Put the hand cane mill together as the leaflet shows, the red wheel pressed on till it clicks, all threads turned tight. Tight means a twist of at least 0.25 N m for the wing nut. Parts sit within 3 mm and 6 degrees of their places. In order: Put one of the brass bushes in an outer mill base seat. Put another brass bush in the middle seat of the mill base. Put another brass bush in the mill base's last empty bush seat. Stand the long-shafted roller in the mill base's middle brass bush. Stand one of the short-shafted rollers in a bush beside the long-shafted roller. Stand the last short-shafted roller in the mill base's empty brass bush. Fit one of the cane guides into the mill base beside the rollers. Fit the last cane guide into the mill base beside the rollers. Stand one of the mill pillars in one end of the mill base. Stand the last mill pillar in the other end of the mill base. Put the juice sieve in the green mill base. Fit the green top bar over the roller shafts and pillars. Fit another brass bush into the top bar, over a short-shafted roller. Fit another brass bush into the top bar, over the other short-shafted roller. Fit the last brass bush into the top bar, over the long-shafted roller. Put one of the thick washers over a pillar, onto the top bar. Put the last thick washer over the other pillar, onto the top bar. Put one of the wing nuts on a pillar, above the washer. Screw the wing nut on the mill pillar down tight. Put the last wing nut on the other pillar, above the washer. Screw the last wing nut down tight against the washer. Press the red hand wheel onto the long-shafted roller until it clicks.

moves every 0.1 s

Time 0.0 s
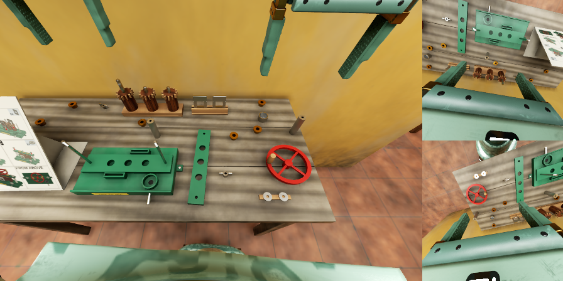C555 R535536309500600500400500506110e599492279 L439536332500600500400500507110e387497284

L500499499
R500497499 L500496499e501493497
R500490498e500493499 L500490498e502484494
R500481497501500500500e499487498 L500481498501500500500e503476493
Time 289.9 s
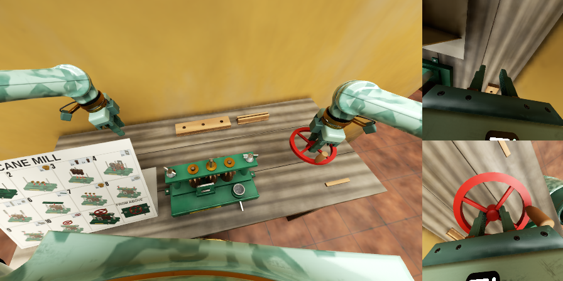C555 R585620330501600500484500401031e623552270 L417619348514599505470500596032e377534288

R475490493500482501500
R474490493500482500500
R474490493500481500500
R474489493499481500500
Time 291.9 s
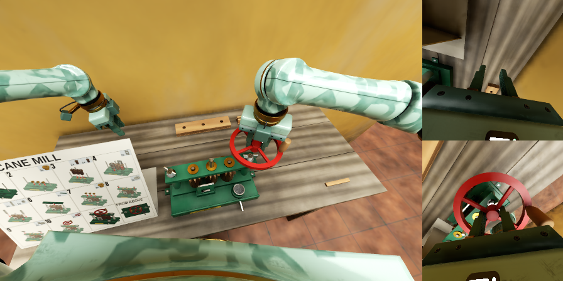C555 R529599317500600500595500470031e598549296 L417619348514599505470500596032e377534288

R474490493500482500500
R474490493500481500500
R474491493500481501500
R475492493500481501500
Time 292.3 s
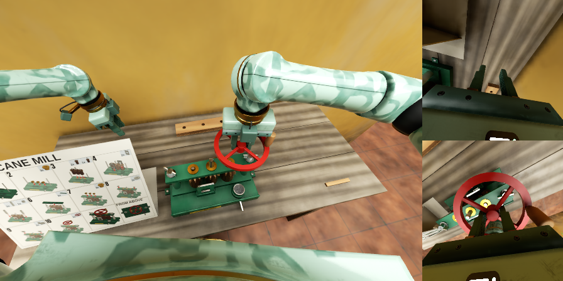C555 R518596314500600500600500498031e588548302 L417619348514599505470500596032e377534288

R475493493500482500500
R474494493500482500500
R474496493500481500500
R475498493500482501500
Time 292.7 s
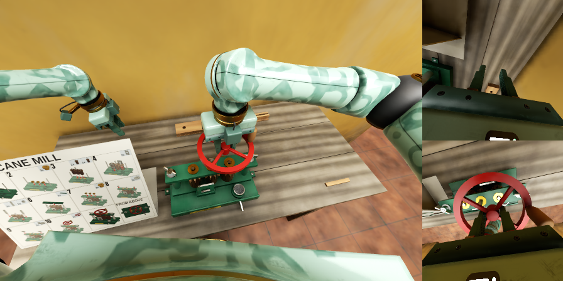C555 R507594311500600500596500526031e578548305 L417619348514599505470500596032e377534288

R478505493500484501500
R482512494501486500500
R489513497501492500500
R496511499
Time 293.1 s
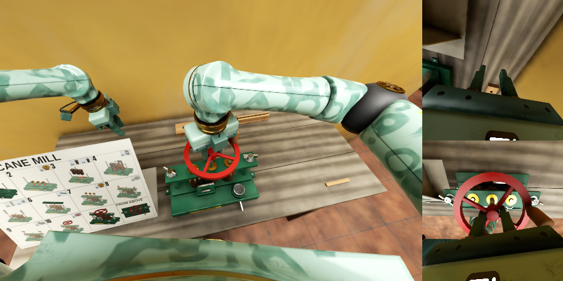C555 R499598309500600500589500545031e570553306 L417619348514599505470500596032e377534288

R500507499
R501503499
R501501500
hold
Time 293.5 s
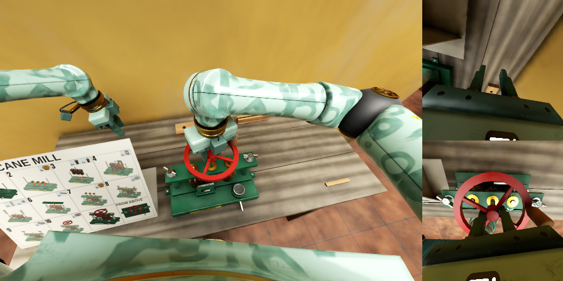C555 R499600309500600500589500545031e570555305 L417619348514599505470500596032e377534288

hold
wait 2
R500502500
R500505500501500500500
R500507500
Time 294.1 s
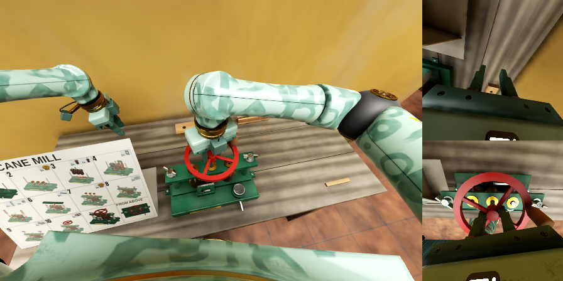C555 R499602309500600501589500545031e570556305 L417619348514599505470500596032e377534288

R500507500
R500506499
R500505499e499508498
R500503499
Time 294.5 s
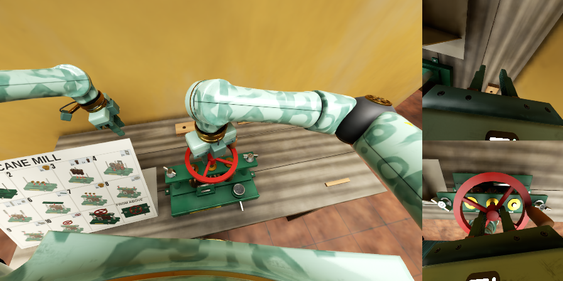C555 R499605309500600501589500545031e570559304 L417619348514599505471500596032e377534288

hold
hold
R500504500
R501509500
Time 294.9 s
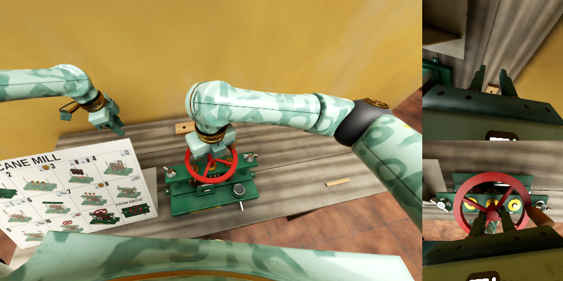C555 R499606310500600501589500545031e570560304 L417619348514599505470500596032e377534288

R501511499
R500509499
R500507500
R500510499
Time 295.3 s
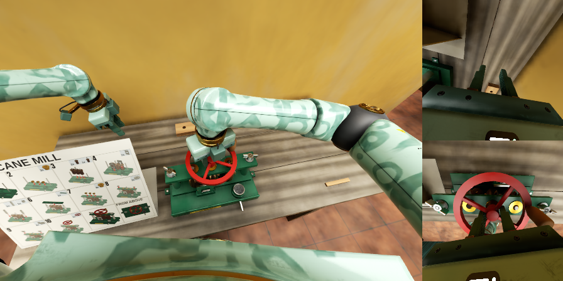C555 R499608310500600501589499545031e570562303 L417619348514599505470500596032e377534288

R501511499
R501511499
R501511499
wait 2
R501512499
R501513500
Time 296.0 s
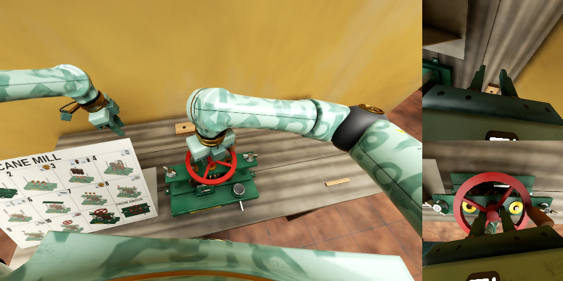C555 R499609310500600502589500545030e570562303 L417619348514599505471499596032e377534288

hold
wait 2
R501509500
R501504500500500500500
R501501500
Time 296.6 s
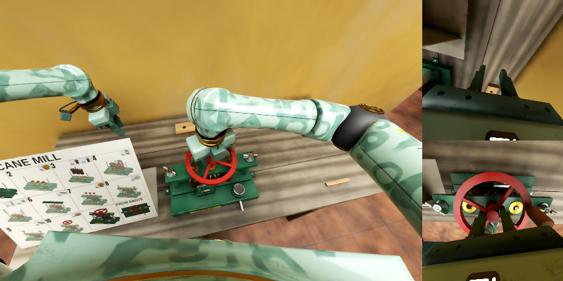C555 R499609310500600502589500545030e570562303 L417619348514599505470500596032e377534288

R500498500
R500496499
R500495499
hold
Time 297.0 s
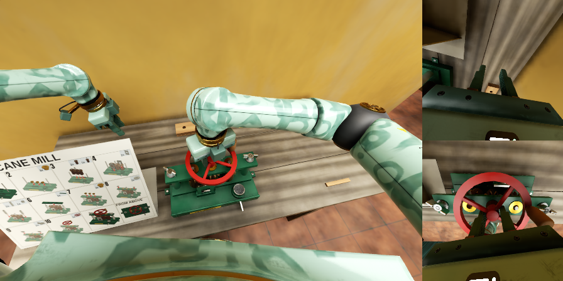C555 R499608309500600502589500545030e570562303 L417619348514599505471500596032e377534288

hold
R500499500
R500501500500500500513
hold
hold
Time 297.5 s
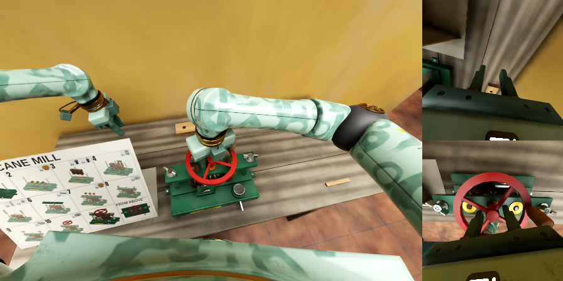C555 R499608310500600502589500545043e570562303 L417619348514599505470500596032e377534288

R501500499
R501499499
R500492499
R501482500
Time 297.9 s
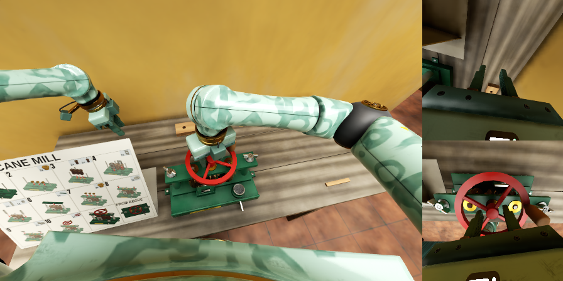C555 R499606310500600502589500545043e570561303 L417619348514599505470500596032e377534288

R507472501
R515466503e514475504
R527468506e524477500
R536472508e533480496
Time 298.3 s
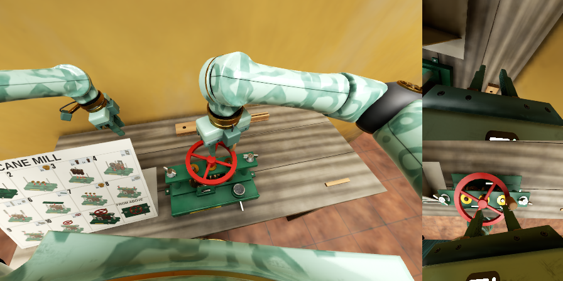C555 R505594311499600502589500545043e577551305 L417619348514599505470500596032e377534288

R542475508e538482492
R545476511e539482489
R542481509e535486487
R535484507e528488488
